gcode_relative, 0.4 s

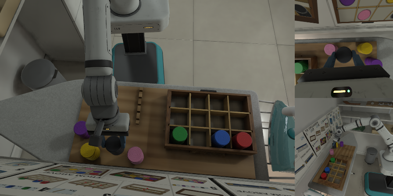R 771 -8 1021, 38 -2 -93, -6 -100 0, 51. Base. Camera 892 113 1649, -39 -2 -92, 3 100 -3

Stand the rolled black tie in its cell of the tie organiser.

G91 G1 X-51.8 Y69.2 Z13.6 A-0.1 B-0.3 C6.2 S44.7
